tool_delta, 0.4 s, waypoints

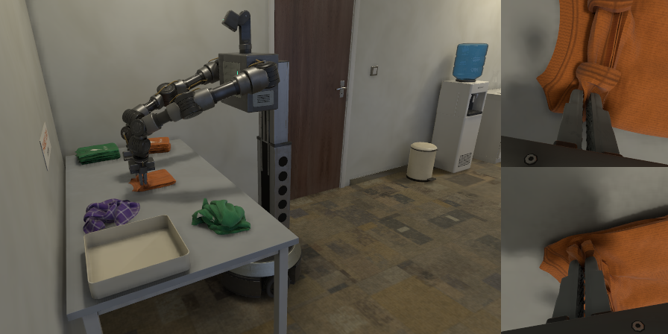R -593 633 1599, 12 97 -23, 89 0 46, 4. L -531 632 1482, -12 97 23, 89 0 46, 6. Base. Camera 1454, -1 36 93, 100 2 0

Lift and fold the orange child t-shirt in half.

R498482498512499498528 L501482498513499501524 B500500500
